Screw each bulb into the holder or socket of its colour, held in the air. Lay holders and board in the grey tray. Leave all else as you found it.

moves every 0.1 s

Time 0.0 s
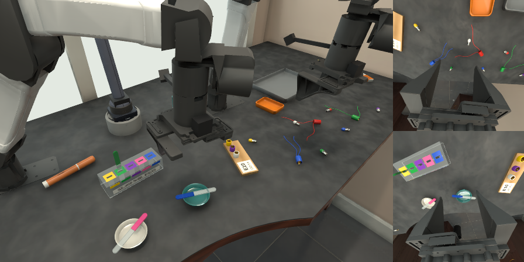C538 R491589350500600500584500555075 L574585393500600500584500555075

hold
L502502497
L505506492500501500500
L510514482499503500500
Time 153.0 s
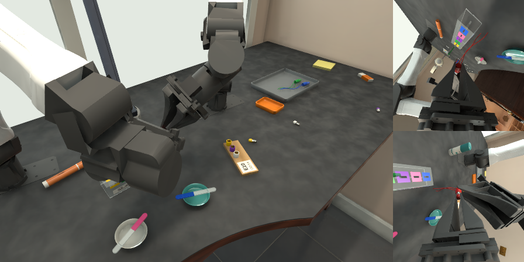C538 R480581352542547578533413536009 L480583355424554463563544436013

R499499501528531553500
R499499500528532552500
R499499500527532552500
R500499500527531552500
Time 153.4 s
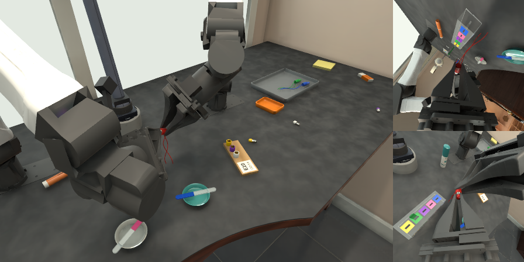C538 R480581352541548578586452484009 L480583355424554463563544436013

R500499500528531552500
R500499500528531552500
R500500500525529548500
R500500500517520533500
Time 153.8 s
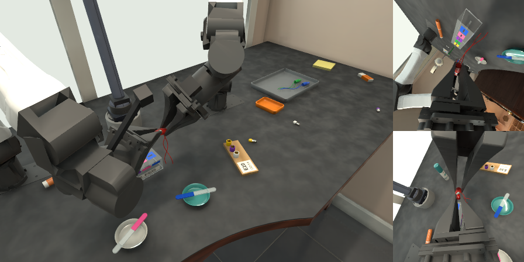C538 R480581352541547578580524444009 L480583355424554463563544436013

hold
hold
hold
R499500500500500501514
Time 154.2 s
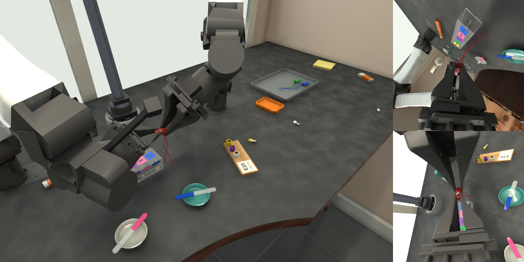C538 R480581352541547578571537440009 L480583355424554463563544436013

hold
R500500500
hold
R500500499495495490500
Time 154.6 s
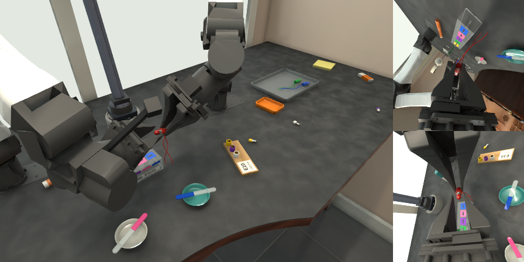C538 R480581352541547578571537440023 L480583355424554463563544436013

R500501500486484473500
R500501501478475458500
R499501500475470451500
R499500500474470450500
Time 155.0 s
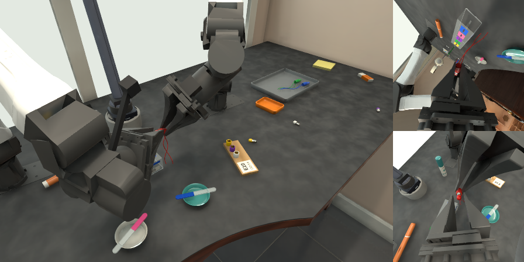C538 R480581352541547578591479465023 L480583355424554463563544436013

R500501500474470450500
R500501499474470450500
R500501499474470450500
R500500500474469449500
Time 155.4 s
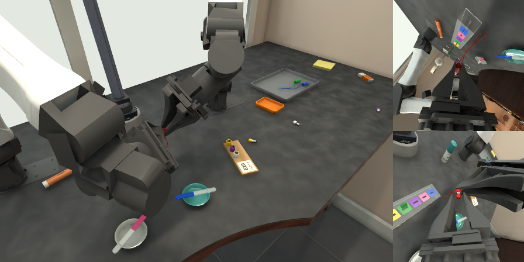C538 R480581352541547578561422515023 L480583355424554463563544436013

R500500500473469449500
R501500500473469449500
R501500500474470449500
R501500500474469449500
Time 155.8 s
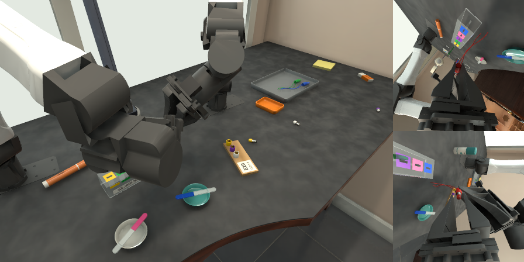C538 R480581352541547578489417555023 L480583355424554463563544436013

R501500499474470449500
R501500499474470449500
R501499500473469449500
R501499500473469449500
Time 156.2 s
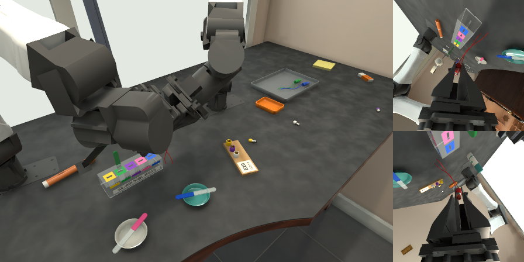C538 R481581352541547578425469558023 L480583355424554463563544436013

R501499500473469448500
R501499500474470449500
R501499500474470449500
R500499500478475457500
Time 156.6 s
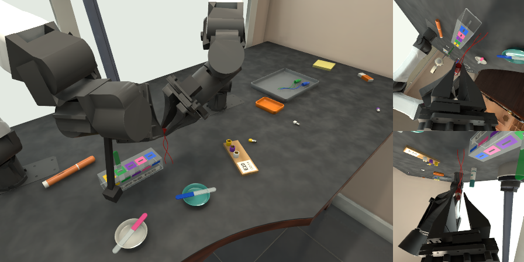C538 R481581352541546578411541522023 L480583355424554463563544436013

R500499501485482470500
R500499500492490484485
hold
hold
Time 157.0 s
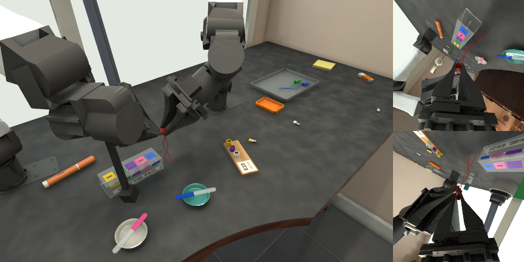C538 R481581352541546579420560506009 L480583355424554463563544436013

hold
R499500500505506510500
R499501500515517528497
R499501500523526544500
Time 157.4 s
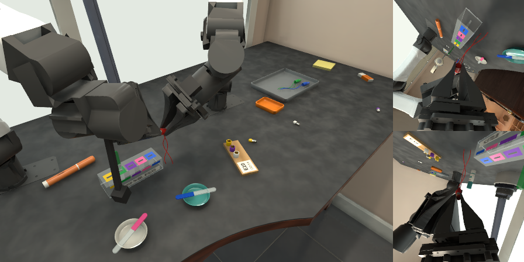C538 R481581352541546579411540523009 L480583355424554463563544436013

R499501500526530551500
R499501500527531554500
R499501501527531553500
R499500501527531553500
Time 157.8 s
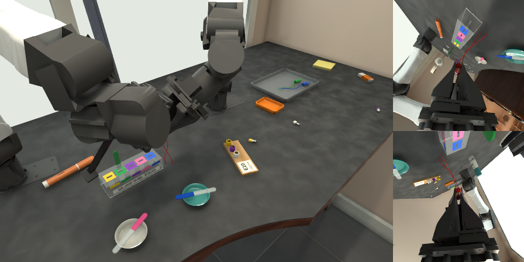C538 R481581352541546578427466559009 L480583355424554463563544436013

R498500501527532553500
R498500501527532553500
R499500501527531553500
R499500501528531553500
